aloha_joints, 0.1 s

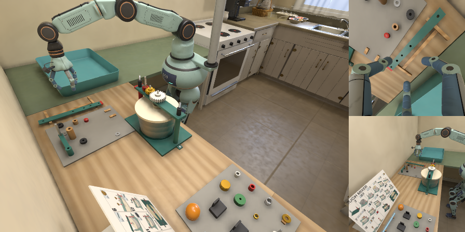R joints 11 61 44 9 72 69, 670 -98 161, 0 13 -99, 13 -98 -13, 72, tips 0 -44 147, 38 22 146, -38 22 147. Torso joints 306. Base. Camera 828 817 661, -55 -53 -64, -74 67 7
[0.189, 1.060, 0.760, 0.152, 1.251, 1.198, 0.51, 0.000, -0.044, 0.147, 0.038, 0.022, 0.146, -0.038, 0.022, 0.147, 0.306, 0.000, 0.000, 0.000]

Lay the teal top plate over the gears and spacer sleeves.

[0.198, 1.188, 0.620, 0.165, 1.256, 1.364, 0.51, 0.000, -0.044, 0.147, 0.038, 0.022, 0.146, -0.038, 0.022, 0.147, 0.306, 0.000, 0.000, 0.000]
